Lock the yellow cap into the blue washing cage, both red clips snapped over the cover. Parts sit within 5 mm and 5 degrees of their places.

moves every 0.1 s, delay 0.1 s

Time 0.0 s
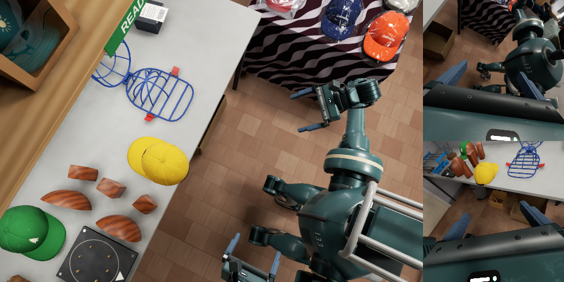C576 R570713324418555486486506599110e646745360 L535700222546563563589472463110e524718135

hold
R500497500 L500497500
R500491500e500491500 L500491500e500491500
R500483500e500483500 L500483500e500483500
R500477500e500477500 L500477500e500478501
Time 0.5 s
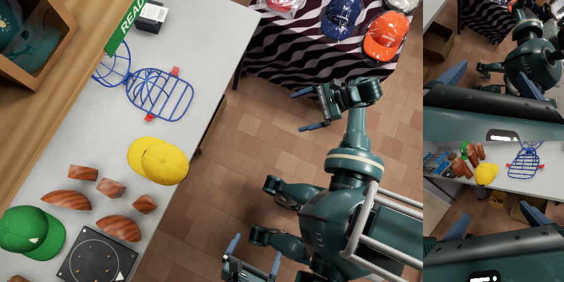C576 R570710324418555485486506599110e646743360 L535697222546563563589472463110e524716135

R500475500e500474501 L500475500e499477502
R500478500e500478500 L500478500e500479501
R500480500e500480500 L500480500e500480500
R500480500e500480500 L500480500e500480500
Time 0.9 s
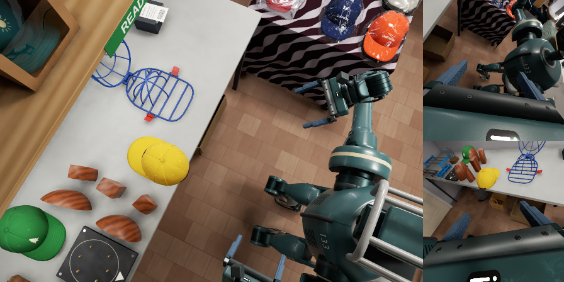C576 R570700324418555486486506599110e646732360 L535687222546563563589472463110e524707136

R500482500e500482500 L500482500e501481499
R500488500e500489499 L500488500e501485497
hold
hold
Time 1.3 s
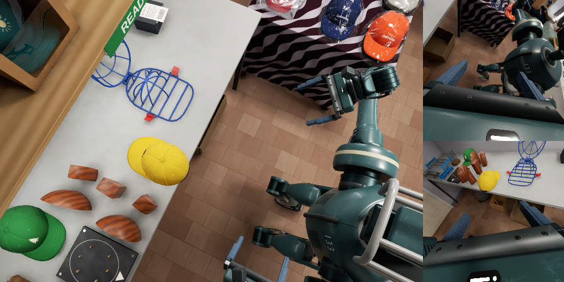C576 R570694324418555486486506599110e646725360 L535681222546563563589472463110e524699135

hold
hold
hold
B502500500
B509501499
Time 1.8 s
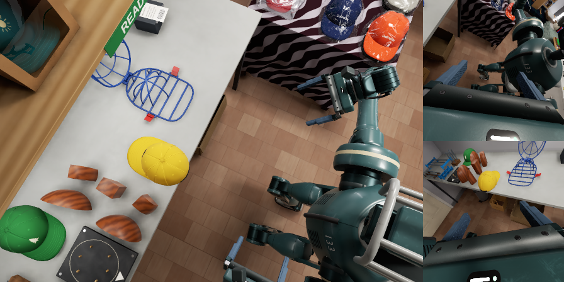C576 R570694324418555486486506599110e646725360 L535681222546563563589472463110e524699135

B520501498
B533502497
B544502497
B553503496
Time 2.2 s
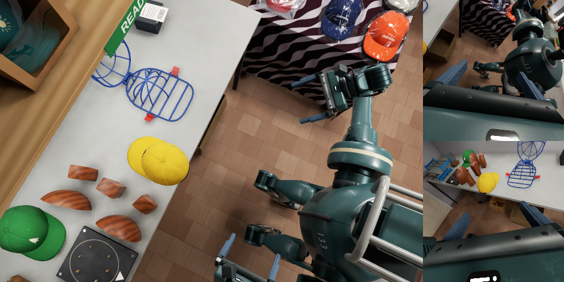C576 R563693326418555486487506599110e639725362 L527681225546563563589472463110e516699138

B559503496
B563503495
B565503495
B564503495
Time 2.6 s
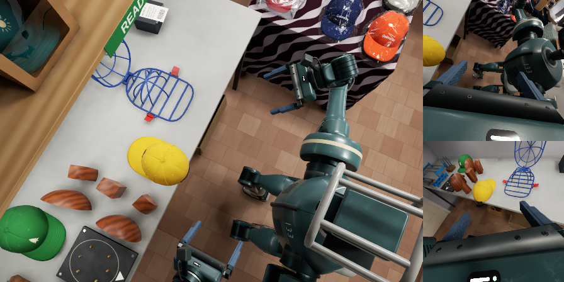C576 R540694334417555487488506599110e617725368 L503681233547563562588472462110e491699146

B560503495
B554503495
B547503496
B538502497
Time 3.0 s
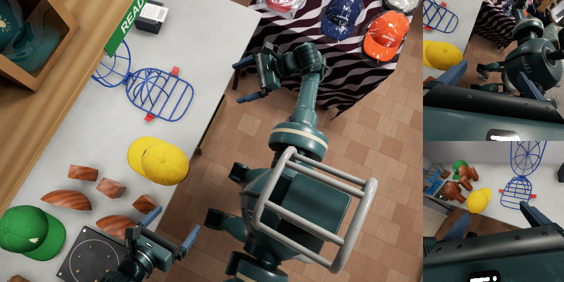C576 R516694343417555488490506599110e593725376 L477681242548563561587472460110e464699155

B526501498
B514501499
hold
hold
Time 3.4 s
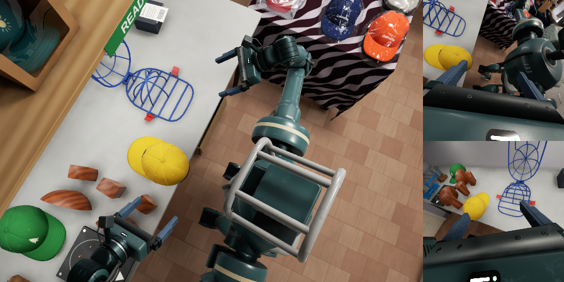C576 R505694347417555489490506599110e582725379 L465681246549563561587472460110e451699160

hold
hold
hold
hold
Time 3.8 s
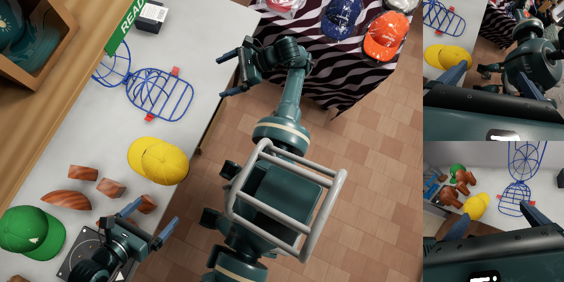C576 R505694346417555489490506599110e582725379 L466681246548563561587472460110e452699160

R498504500501498500460 L498505501499498501460
R494509501501494500460 L495511503498495502460
R489517502502490500460 L492520505497490503460
R485523502503486500460 L488528507497486504460
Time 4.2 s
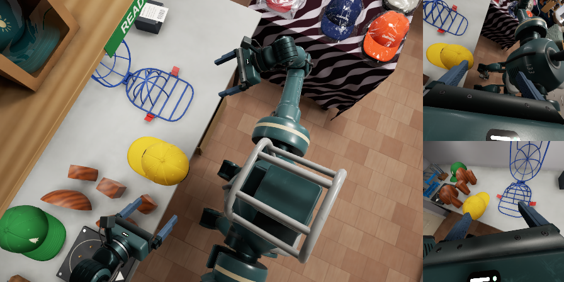C576 R504695346418555486486505599099e582727379 L465683247545565562589473463101e452699159

R483527502504483500460 L486532508496485505460
R482529502504482500460 L485535509495484505460
R482529503504482500460 L486535509495483505460
R482529503504482500460 L486535509495483505460
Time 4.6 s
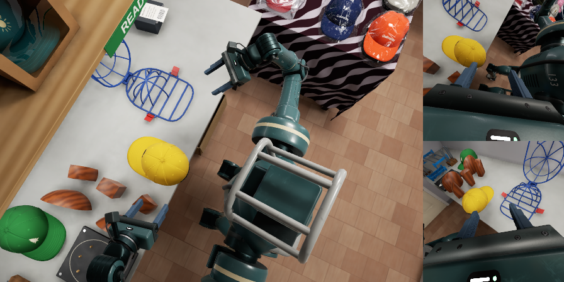C576 R498705347422556472467500594067e581736376 L460695250529570565596477482070e455702154

R482529503504482500460 L486534510495483505460
R483529503505483500460 L486533511495483506460
R483528502505483500464 L487533512495483506462
R482527500505482500500 L487533513495483505500e494498509
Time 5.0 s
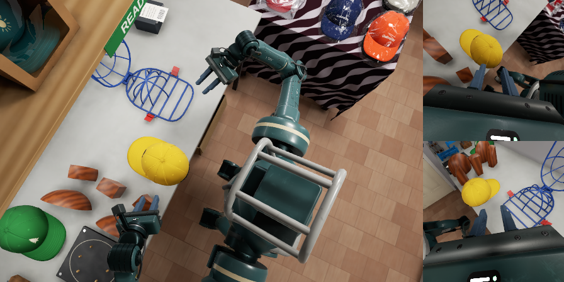C576 R489719348433558454440494580027e581737376 L453712255504577564598485512029e456704153

R481526497504482500500 L487532515495483505500
R482524496504483500500 L488530515495483506500
R483522495504484500500e481487509 L490529515495484505500
R483520493504485501500e469509504 L491527515496485505500
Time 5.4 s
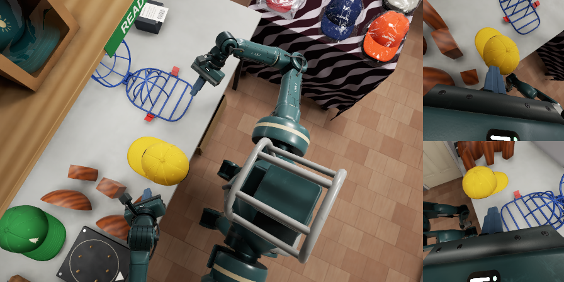C576 R482730347446561443423491563000e578728380 L448724260485580558594493534000e452703158

R481519489504484500500e460521501 L491525514496486505500
R479520485504483500500 L492522512496488504500
R478520483504482500500 L494515508497491503500
R478519482504482500500 L497507504
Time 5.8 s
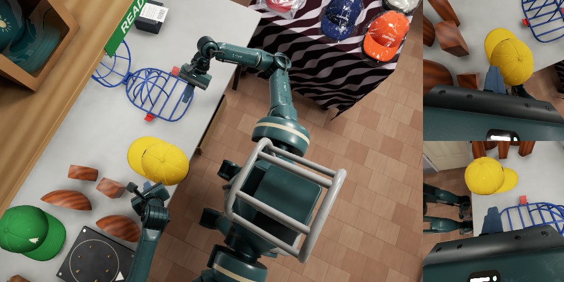C576 R473739342463565434409486538000e561735380 L443737267466582546583503556000e446704170

R478518482504482500500 L499503501500498500500
R478519483504482500500 L499501499500499500500
R479519484504483500500
R480517485504484500500
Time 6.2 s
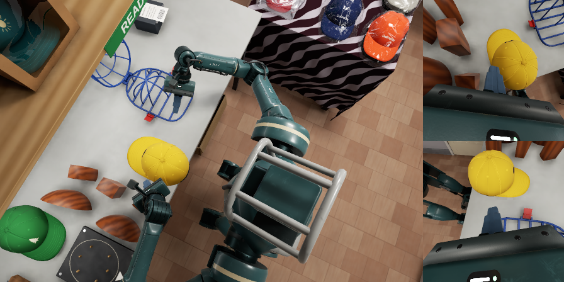C576 R463748334482569430402485511000e541741376 L442739268463582543580505560000e445705172

R484513489504488500500
R490508493502492500500
R495504496501496500500
hold
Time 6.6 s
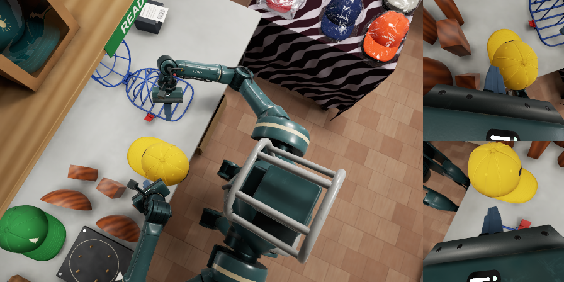C576 R456753329495573431402485491000e529742371 L442739268463582543580505560000e445704172

hold
hold
hold
R501504498500498500500 L498504502499498501500
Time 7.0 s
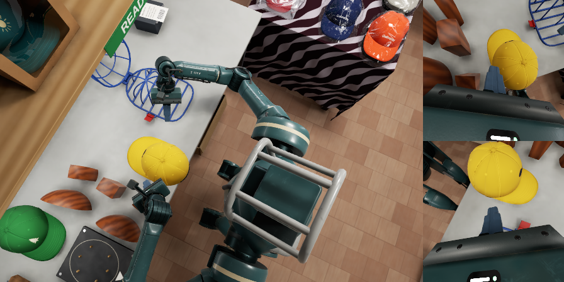C576 R456754328496573432402485490000e528742371 L442738268463582543580505560000e445704172

R502509494501494500500e499497501 L496509503499495502500
R503517489503490500500e496496500 L493516506497491502500
R505523485504487500500e493501496 L491522508496488503500
R504526481503486500500 L489526510496488504500
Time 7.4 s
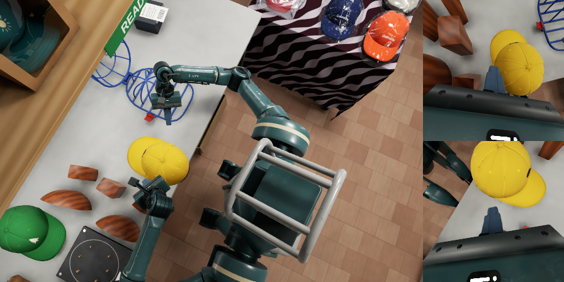C576 R457759325503575434404485478000e527741371 L440744270457582537574509567000e443705176

R503524480502488500500 L489525511497490504500
R501520479502493500500 L491523512498493503500e495507522
R500516479501497500500 L494520513
R498511482 L498515513
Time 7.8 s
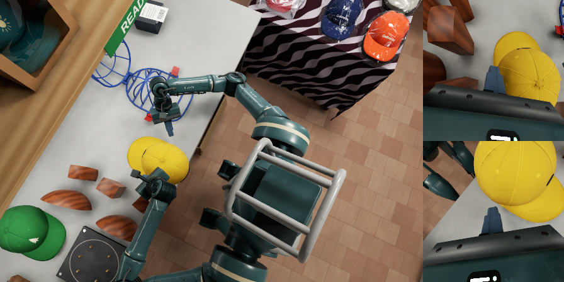C576 R458769316513577437408486464000e523745367 L436754275449581527564515576000e440709188

R496505485 L500510511
R496501490 L501506508
R497500494 L502503506
R498500495 L502502504
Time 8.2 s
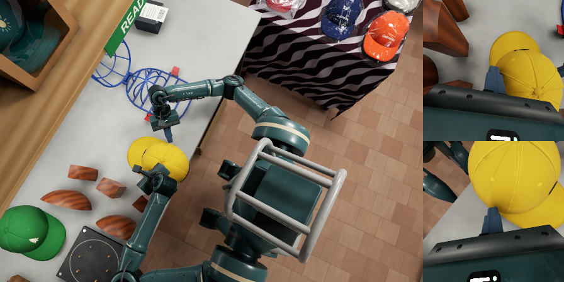C576 R457771311513577438408486464000e521746364 L435758279448581527563516576000e440711193

hold
L502502503
hold
hold
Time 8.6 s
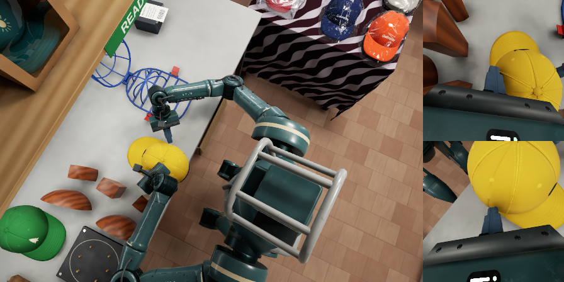C576 R457771310513577438408486464000e521746364 L435758279448581526563516576000e440711194

R499500497499502500500 L500502503501502499500
R500500497500504500500 L497502504501504499500
R501500496500507500500 L494501506501508500500
R502500495500511501500 L491501508501512500500
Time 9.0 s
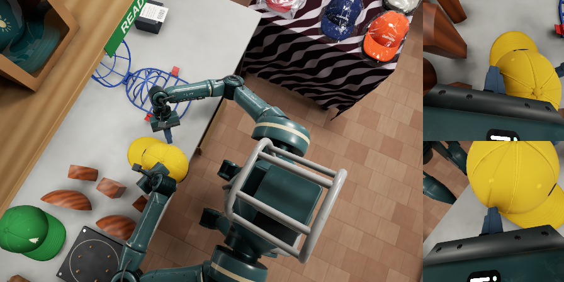C576 R457771310510578438406486467000e521747364 L435758280449581529566515573000e440711193

R503500494500515501500 L488501510501515500500
R503500493500518500500 L487502512501518499500
R503501492500519500500 L487502513502519499500
R502501491500519500500 L488502513502519500500
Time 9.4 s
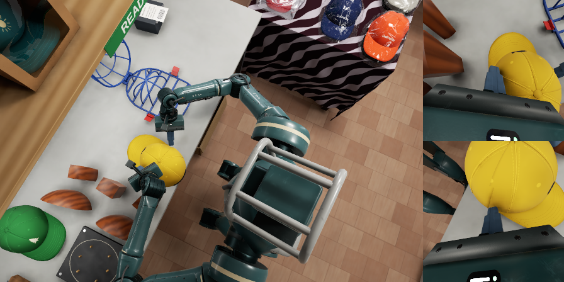C576 R459770307495578437401486490000e528748367 L429758285457581540581515556000e440712189

R502501490500519500500 L489501513501519500500
R502501488501519500500 L490500513501519500500
R501501487501519500500 L492500513502519500500e500497500
R501502487501519500500 L494500512502519500500e500499500
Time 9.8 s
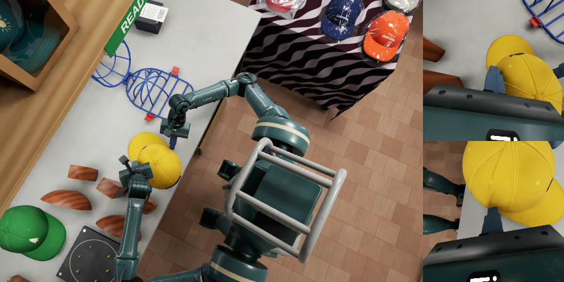C576 R460770303478578441403486518000e535750369 L424759290471580552594514531000e441712186

R500502486501519500500e504508496 L495500512501519500500
R499502485501519500500e500510493 L496500512501519500500
R499502484501519500500e497511492 L498500511501519499500
R498502484501519500500 L499500511501519499500
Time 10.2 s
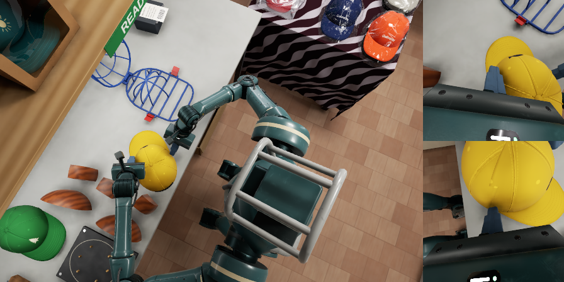C576 R460770297462578450412486544000e537753368 L422759295486579559599514504000e440713187

R497502485500519500500 L500501512501519499500
R496502487500519500500 L501501513501519499500
R495502488501519499500 L502501514501519499500
R493502489501519499500 L502501515501519499500
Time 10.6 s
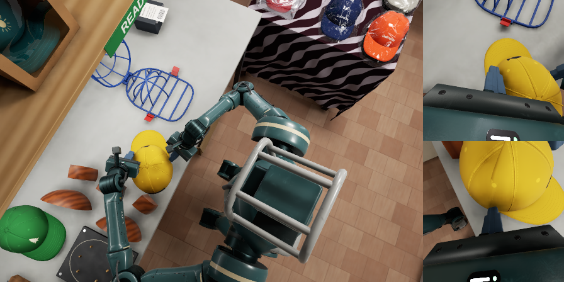C576 R460770291450578463428486568000e534758363 L421758300505578562596513476000e440716193

R492501490501518500500 L502501514501519500500
R493501490501518500500 L502500513500519500500
R492500491501519500500 L503500513500519499500
R492500491500518500500e480505478 L503500512501518499500
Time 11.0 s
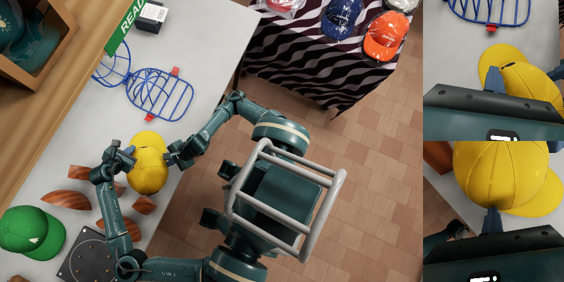C576 R456770286443579479449486585000e526762354 L423759306523578558586512450000e440719203

R498500491500513500500e483499487 L498498510501513500500
R505499492500508500500e488496495 L492494507500507500500
R510498494500504500500e492493501 L489492505500503500500
R512498494e494490505 L488493504
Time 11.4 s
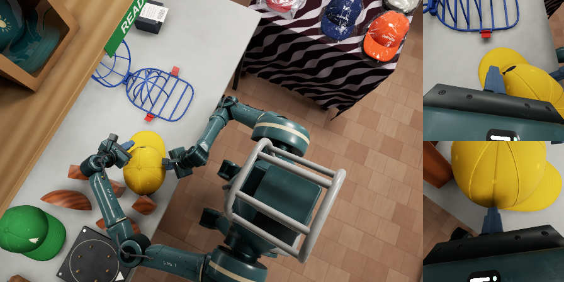C576 R457770283440579489465486592000e519763348 L421757310534577554576511436000e441719215

R510498495e495490506 L491494503
R507499498e497493505 L494496501
Re498496503
R501501500
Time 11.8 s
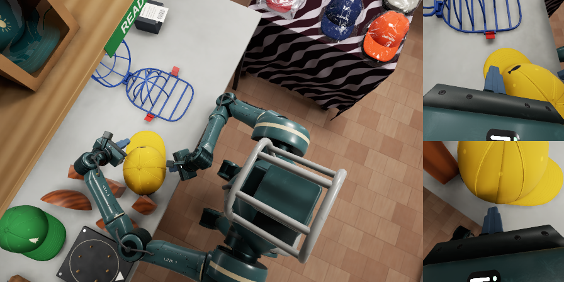C576 R460769281440579489465486593000e517759350 L418755311534577554576512436000e442717219

hold
hold
R498497503500499500500 L500497499499498501500
R497494506500497500500e500488512 L501494496499494501500
R494490511499494501500e503479522 L503489492499489502500
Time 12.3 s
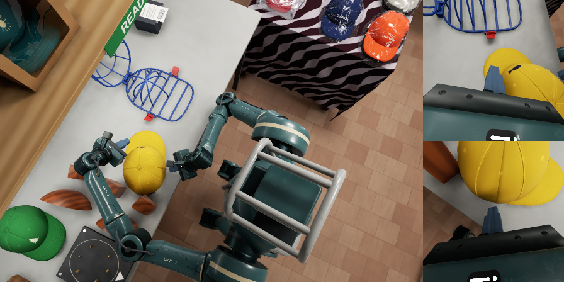C576 R460769281440579489464486592000e517759351 L418755311533578554577512437000e442717219

R492488515498492501500e508480525 L505485489499485502500
R490486518497491500500 L507483488499483502500
R488485518497490500500 L508484487499482502500
R487486518498489501500 L509486488498482502500
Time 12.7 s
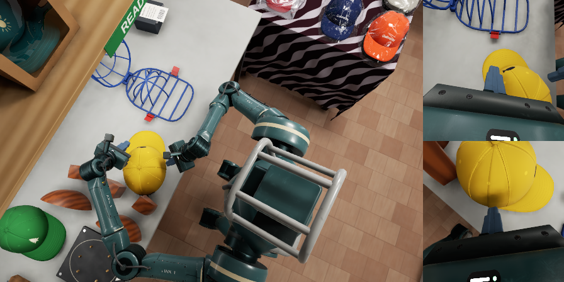C576 R457764287441579480454488588000e520751361 L420749307519579558588513454000e439713206

R487488516498490501500 L510488489498482502500
R486489515497490501500 L511490490498482502500
R485490514497490501500 L512491490498481502500
R484491513498490501500 L512493492499481502500
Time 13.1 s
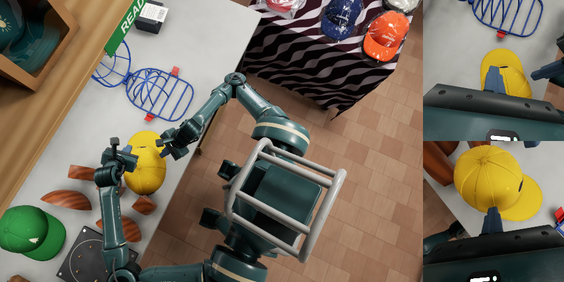C576 R451759294444577469441490580000e524745367 L424743301499581558596516479000e439706196

R483492511498490501500 L513495493499482502500
R482494510497490501500 L514497493498482502500
R482495509497490501500 L515498494498481502500e502482504
R482496508498489501500 L516500495498481502500
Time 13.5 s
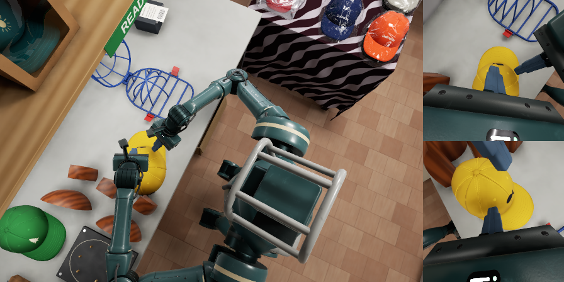C576 R444756299449575458430492571000e525742369 L430741298481582554598520505000e440700193

R482496507498489501500 L516501495498481502500
R481498505498490501500 L516504496498481502500
R480499504497490501500 L517505497498481502500
R481500503497490501500 L517506498498481502500
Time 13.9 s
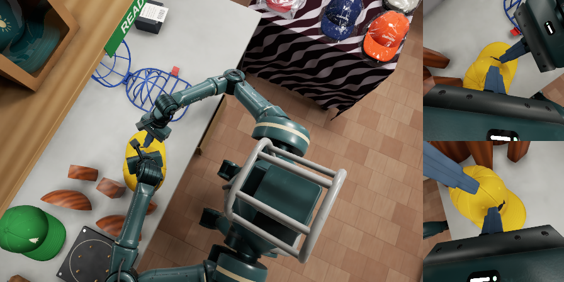C576 R435754302455573448420493559000e521741367 L437742296464582544592524532000e441694198

R481500502498490501500 L517508498498481502500
R481501500498490501500 L518509499498482503500
R481502499498490501500 L518511499498482503500
R481503499498490501500 L517512500499481503500e507498534
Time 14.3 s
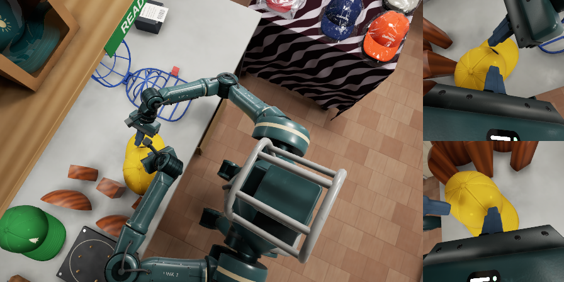C576 R427755303463570439412494546000e514740363 L444745295450582530579528555000e442691210

R480504497498490501500 L518514500499481502500e509500536
R481505495498490501500 L518515501498481502500
R481505494498490501500 L518517501498481502500
R482506493498490501500 L518518502498482502500e514507536
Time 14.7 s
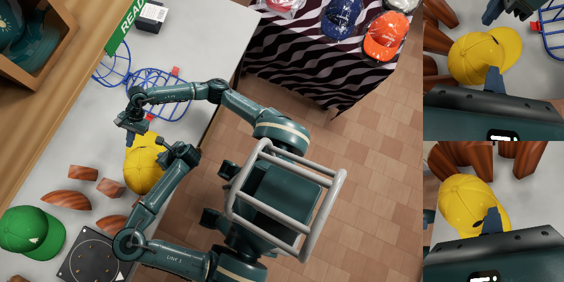C576 R418756302472568432406494532000e505738355 L452751295441580512559532574000e446692226

R482506491497490501500 L517519502498482502500e518501536
R483506491498490502500 L515519503499482503500e518503533
R485506491498491502500 L514518503499484503500
R489505492499494501500 L511515502499488501500
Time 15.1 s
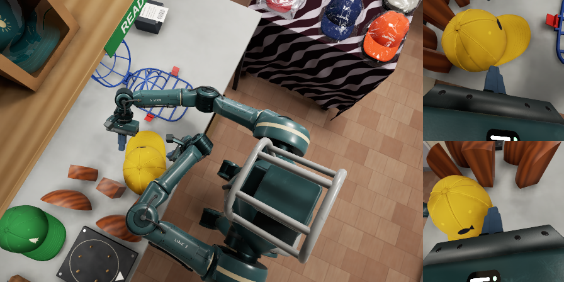C576 R411759299481565426402494519000e495734345 L458758296438578496538535585000e452694241

R493503495499496500500 L507509501499492501500
L504504501
R499501500
hold
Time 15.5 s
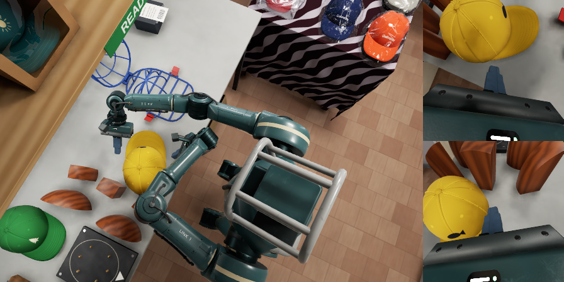C576 R407760296487563424401493510000e489729337 L463763297437576484523537590000e456698247

hold
R501503498 L496503498
R502506495 L491507497
R504511492 L485511496
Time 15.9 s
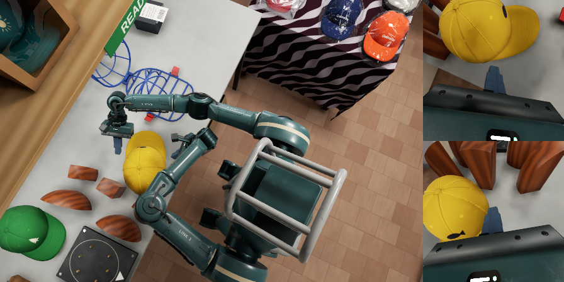C576 R407761295487564424401493511000e490730337 L462764297437576484523537590000e456698247

R506513490 L480513496500499500500
R507511491 L480511496
R508507494 L484506498
R508504497 L489503499
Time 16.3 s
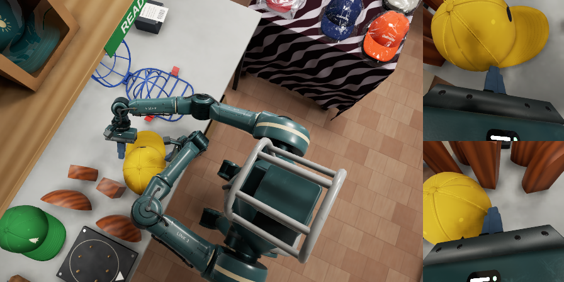C576 R410766291487564424401493511000e492735339 L454769295437576484522537590000e453700244

R505502499 L494501500
R504502499 L495501500
hold
hold
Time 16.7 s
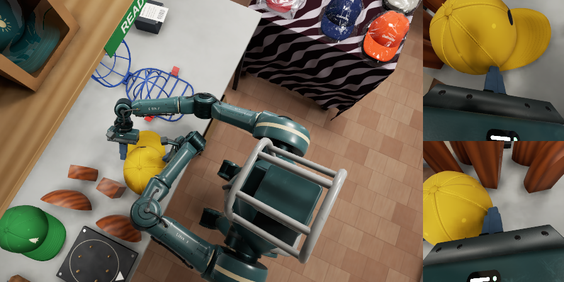C576 R411766291486563424401492512000e494737341 L452769295438577484522537590000e452700242

hold
R503499504501502499500 L498498502500503500500
R504495510501505499500 L499494503500506500500
R506488519500509499500 L500488506501510500500
R507483527500513500500 L501483509501513501500
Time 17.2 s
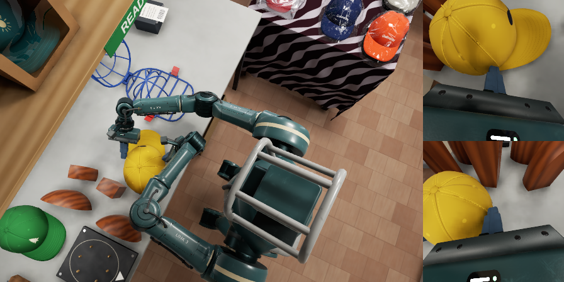C576 R412766292484564425401492514000e496738343 L452769295438577485525537589000e452699242

R508480534500515500500 L501479511500516501500
R509479538500517499500 L501477514500518501500
R510479541499518499500 L499478517500519501500
R511481542499519500500 L498480519500520500500
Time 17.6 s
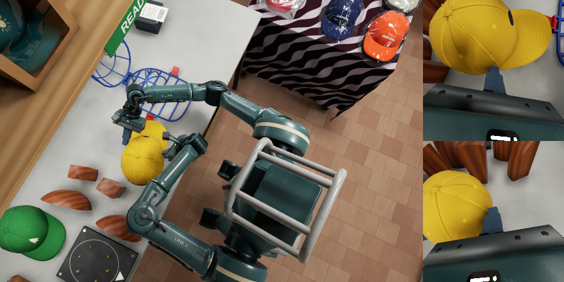C576 R415757307466564431408492537000e506739356 L453760300436577501546537581000e451693239

R511482542500519500500 L497481521501520500500
R512483542500519499500 L497483521501519501500
R513484542500519499500 L496483522501519501500
R514485541500518500500 L495484522500520500500
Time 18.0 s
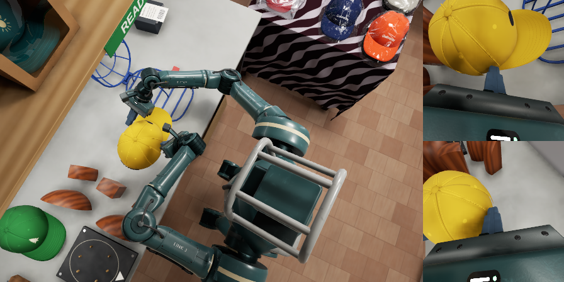C576 R419750325448564443422492562000e518737368 L453753308439577519567537565000e451689235

R515486538499518500500e528497516 L495485521500520500500
R516488536499519500500 L496486520501520501500
R517489535500519500500 L496488520501519501500
R518489533500519500500 L497489521501519500500
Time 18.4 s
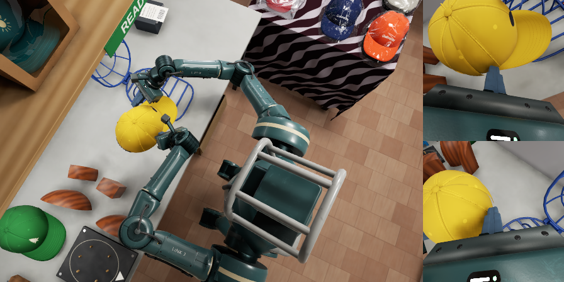C576 R425744342434564460443492581000e531736375 L451747317447577535582537543000e449687231

R520490532499519500500 L497489521501520500500
R520491531499519500500 L496490521501520500500e497500493
R519491529500519500500 L495491521501520500500
R518493527500520500500 L493492520501520500500
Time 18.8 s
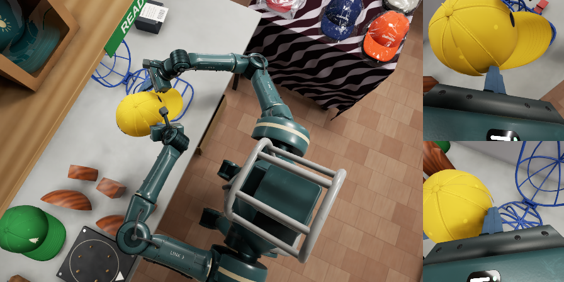C576 R432740356425563480468492594000e543732380 L450743325459577549591537518000e448688228

R516495523500519500500 L492494519501519500500
R515496522500519500500 L491496519501519500500
R514498519499519500500 L491497518501520500500
R514499517499520500500 L489499518501520500500
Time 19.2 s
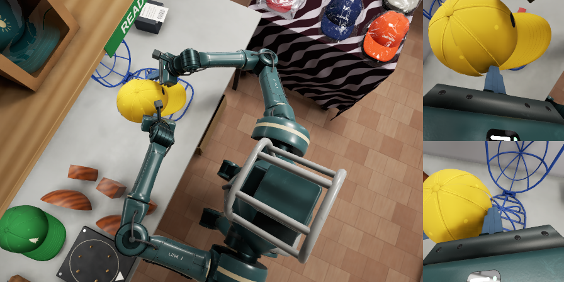C576 R439738367423563502496492600000e551729382 L447740333475577559593537491000e446691227

R513500516500519500500 L488499519501519500500
R512500515500519500500 L489501520500519500500
R511504515500519500500 L488505522500520501500
R510510515499519500500 L488510523501519501500
